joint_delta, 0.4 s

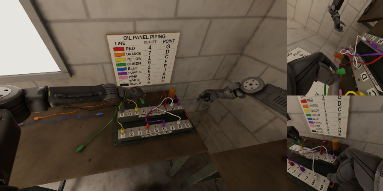R joints 72 74 -74 93 118 -56 12, 512 -298 178, -27 60 -75, 96 21 -17, 17, tips 13 19 105, 13 60 105, 5 37 62, -8 34 56, -18 33 50. L joints 93 40 -108 104 57 -16 17, 563 13 155, 39 -24 -89, -31 87 -37, 4, tips 15 -28 104, 13 -52 105, 6 -37 54, -9 -36 48, -18 -34 43. Torso joints 744. Base. Head 0 42. Camera 138 -1 571, 74 0 -67, 0 -100 0

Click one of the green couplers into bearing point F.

R500501500500501500499501t500500500i500500500m500500500r500500499l500500500 L389398631474245289550496t500492498i501508498m500500500r500500500l500499500 B500500500
